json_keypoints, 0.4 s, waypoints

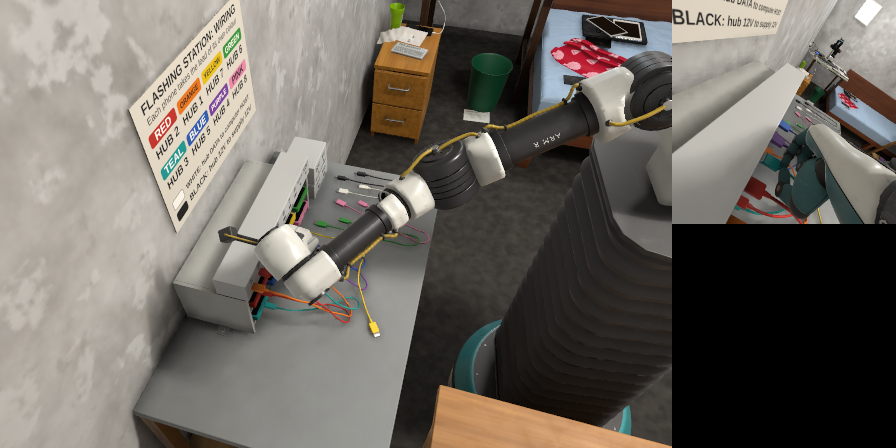R 150 -761 943, -2 -14 -99, -100 9 1, 0, tips 16 38 107, 19 52 109, 7 45 62, -11 43 56, -22 42 51. Base. Camera 723 -564 1768, -64 -10 -76, -16 99 0
{"arm": {"points": [152.5, -744.3, 1062.0, 160.2, -762.0, 943.1, 140.3, -760.2, 943.2], "thumb": [16.1, 38.1, 106.8], "index": [19.3, 52.0, 108.8], "middle": [6.6, 45.1, 62.4], "ring": [-10.5, 43.1, 56.0], "little": [-22.0, 41.8, 51.0]}, "base": [0.0, 0.0, 0.000]}

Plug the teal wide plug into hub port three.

{"arm": {"points": [152.2, -747.3, 1062.7, 159.9, -766.0, 944.0, 139.5, -764.2, 944.1], "thumb": [19.8, 53.1, 96.8], "index": [23.0, 37.1, 97.8], "middle": [6.6, 45.3, 63.1], "ring": [-10.7, 43.3, 55.7], "little": [-21.9, 41.8, 50.2]}, "base": [-0.1, -0.3, -0.001]}
